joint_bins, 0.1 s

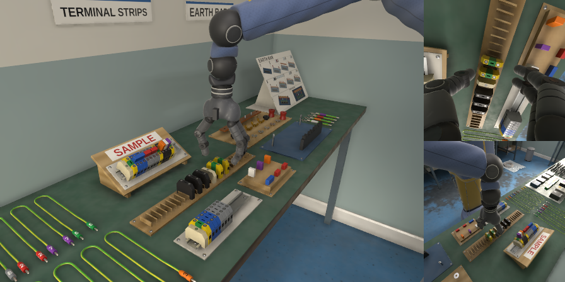R joints 121 46 -126 114 -70 15 -43, 701 -300 77, -1 0 -100, -96 -29 1, 79, tips 0 -52 176, 15 50 178, -15 51 179. Torso joints 573. Camera 203 308 473, 60 -68 -41, -75 -66 1

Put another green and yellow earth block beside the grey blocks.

128 129 127 126 127 128 124 134 128 128 128 128 128 128 128 128 128 128
